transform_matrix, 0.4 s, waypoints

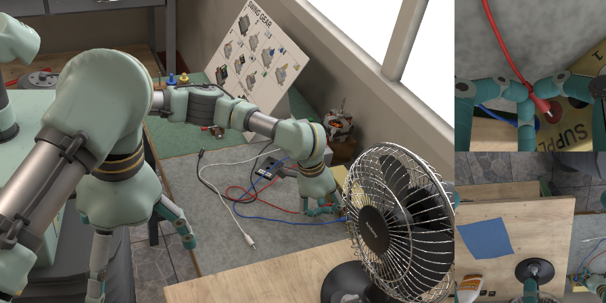R 258 -302 396, -1 0 -100, 34 94 0, 142, tips 0 -82 147, 71 41 147, -71 41 147. L 693 84 30, 35 -1 -93, 11 99 3, 5, tips 0 12 131, 6 -7 130, -5 -8 131. Camera 314 -678 881, 13 75 -65, 99 -11 7
right matrix: -0.940 0.342 -0.008 0.258 0.342 0.940 0.003 -0.302 0.008 0.000 -1.000 0.396; gripper: 0.142; thumb: 0.000 -0.082 0.147; index: 0.071 0.041 0.147; middle: -0.071 0.041 0.147
left matrix: -0.929 0.107 0.354 0.693 0.109 0.994 -0.013 0.084 -0.354 0.026 -0.935 0.030; gripper: 0.005; thumb: 0.000 0.012 0.131; index: 0.006 -0.007 0.130; middle: -0.005 -0.008 0.131

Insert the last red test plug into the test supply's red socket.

right matrix: -0.940 0.342 -0.008 0.258 0.342 0.940 0.002 -0.302 0.008 0.000 -1.000 0.396
left matrix: -0.929 0.107 0.355 0.706 0.109 0.994 -0.013 0.083 -0.354 0.026 -0.935 0.021; gripper: 0.003; thumb: 0.000 -0.004 0.120; index: -0.011 0.005 0.113; middle: 0.011 0.007 0.112
